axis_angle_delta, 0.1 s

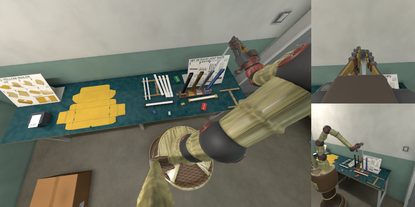R 567 -386 1321, 100 1 4, 1 -100 -1, 14. Base. Head -9 64. Camera 35 178 1724, 43 -6 -90, -15 -99 0

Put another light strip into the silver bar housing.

position: 0.4 -0.3 -3.0; rotation: 0.55 0.80 -0.24 1.3; gripper: 0.7
base: 0.0 0.0 0.0
